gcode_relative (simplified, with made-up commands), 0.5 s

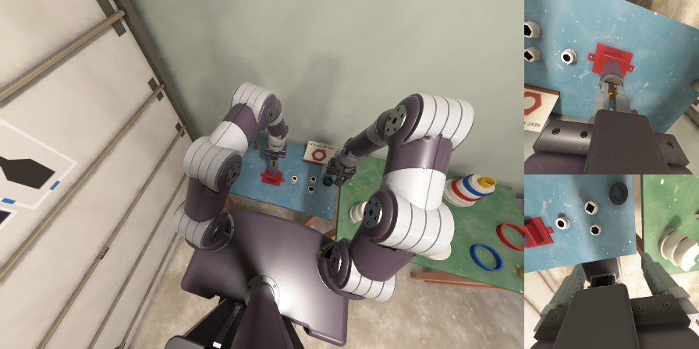R 413 -184 909, 0 0 -100, 0 -100 0, 94. L 464 87 859, -1 1 -100, -10 99 1, 12. Base. Head 16 62. Camera 3 17 1592, 45 13 -88, 27 -96 0

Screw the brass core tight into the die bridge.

T2 G91 G1 X-0.8 Y0.2 Z0.7 A0.2 B0.1 C8.7 S24.0
